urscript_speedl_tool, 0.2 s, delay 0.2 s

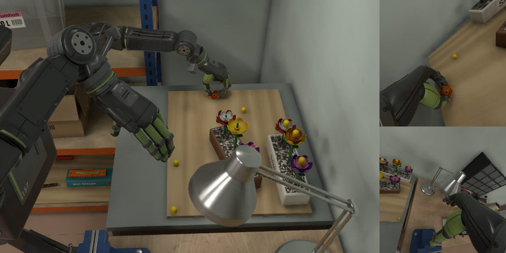R -94 603 576, 1 100 0, 93 0 -37, 96, tips 15 -12 123, 21 106 124, 4 106 125, -13 107 122, -28 104 102. L 92 964 1149, 0 100 0, -100 0 -3, 24, tips 15 -26 125, 24 -65 126, 6 -65 126, -10 -41 60, -21 -41 54. Base. Camera 998, 0 70 71, 100 0 0

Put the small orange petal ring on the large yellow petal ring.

speedl(in_tool([0.000, 0.000, 0.000, 0.00, 0.00, 0.00]), a=5) # right
rq_move(0) # right
set_thumb([0.000, 0.000, 0.000]) # right
set_index([0.000, 0.000, 0.000]) # right
set_middle([0.000, 0.000, 0.000]) # right
set_ring([0.000, 0.000, 0.000]) # right
set_little([0.000, 0.000, 0.000]) # right
speedl(in_tool([0.010, 0.000, -0.111, 0.00, 0.00, 0.00]), a=5) # left
rq_move(231) # left
set_thumb([0.000, 0.000, 0.000]) # left
set_index([0.000, 0.000, 0.000]) # left
set_middle([0.000, 0.000, 0.000]) # left
set_ring([0.000, 0.000, 0.000]) # left
set_little([0.000, 0.000, 0.000]) # left
set_base([0.000, 0.000, 0.00])
